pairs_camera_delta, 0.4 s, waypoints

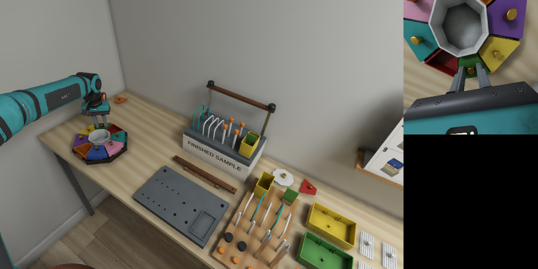R -485 -48 1036, -7 73 68, -98 9 -19, 26. Base. Camera 764, 7 -73 -68

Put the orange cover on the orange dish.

position x=+0 y=-19 z=+4 rotation rx=+1.3 ry=+1.1 rz=+2.1
